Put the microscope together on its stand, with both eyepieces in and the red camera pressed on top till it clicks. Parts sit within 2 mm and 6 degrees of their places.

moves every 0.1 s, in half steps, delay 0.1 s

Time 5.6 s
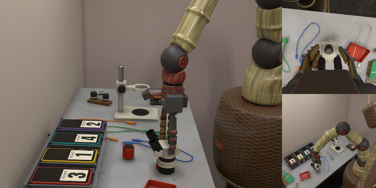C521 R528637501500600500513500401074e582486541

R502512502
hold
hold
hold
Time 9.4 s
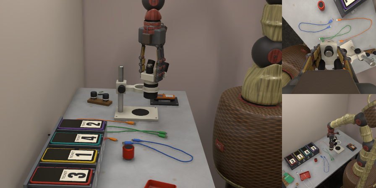C521 R513600574500600499421501561057e600472575

R485480575504564500500
R485480573504564500500
R485480573502564500500
R483478575502566500500
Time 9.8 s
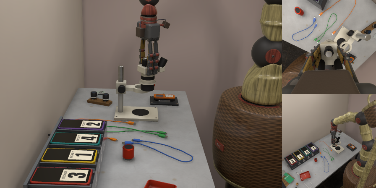C521 R509598590500600499457501590057e597472579

R485480579502562500500
R483484581502552500500
R485492579502540500500
R486502563502524500500
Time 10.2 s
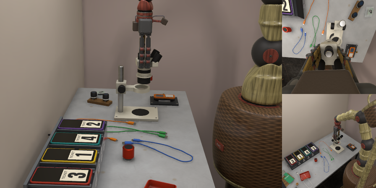C521 R506597607500600499495501600057e593473584

R494514542502510500500
R499514520502504500500
R502510504
hold
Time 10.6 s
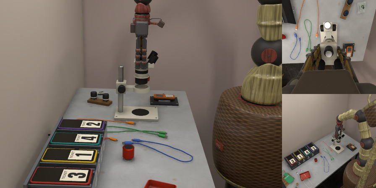C521 R504601613500600500501500600057e590475587

hold
R502490500
R502490500
hold
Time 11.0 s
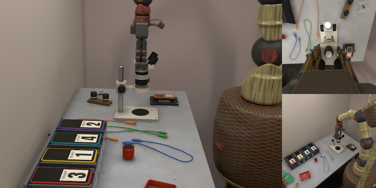C521 R504602613500600500501500600057e589475587

hold
R504488496
R504488494
hold
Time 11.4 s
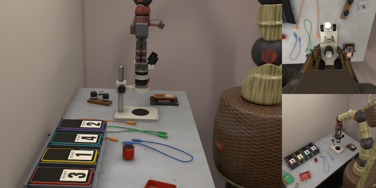C521 R504602612500600500501500600057e589475587

hold
hold
R504494500
R504500500
R504504500
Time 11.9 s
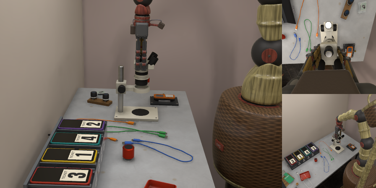C521 R504602612499600500501500600057e589476587

R502504500500502500500
R502504500
R504504500
R504506498
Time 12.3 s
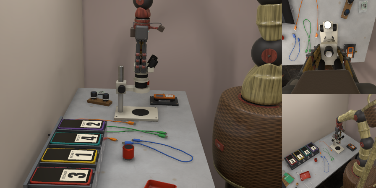C521 R504606613499600500502500600057e587476587

R502512498
R502514498
R502514500
R504510498
